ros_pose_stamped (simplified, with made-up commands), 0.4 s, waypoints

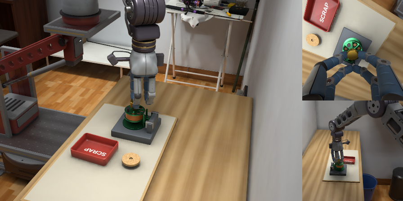R 711 -519 107, -1 0 -100, -45 89 0, 21, tips 18 -18 147, 18 19 146, -18 6 143, -18 -6 143. Base. Camera 942 -1257 561, -23 83 -51, 96 29 4
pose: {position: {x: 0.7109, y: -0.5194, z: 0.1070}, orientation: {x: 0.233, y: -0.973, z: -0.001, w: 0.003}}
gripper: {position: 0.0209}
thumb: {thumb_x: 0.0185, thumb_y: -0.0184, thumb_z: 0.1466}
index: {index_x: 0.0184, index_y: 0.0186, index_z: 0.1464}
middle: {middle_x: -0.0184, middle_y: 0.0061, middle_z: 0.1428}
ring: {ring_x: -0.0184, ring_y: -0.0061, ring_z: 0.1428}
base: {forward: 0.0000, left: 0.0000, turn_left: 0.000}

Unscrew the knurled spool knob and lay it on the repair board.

pose: {position: {x: 0.7115, y: -0.5232, z: 0.1073}, orientation: {x: 0.127, y: -0.992, z: -0.001, w: 0.003}}
gripper: {position: 0.0238}
thumb: {thumb_x: 0.0184, thumb_y: -0.0202, thumb_z: 0.1468}
index: {index_x: 0.0184, index_y: 0.0206, index_z: 0.1468}
middle: {middle_x: -0.0184, middle_y: 0.0080, middle_z: 0.1429}
ring: {ring_x: -0.0184, ring_y: -0.0080, ring_z: 0.1429}
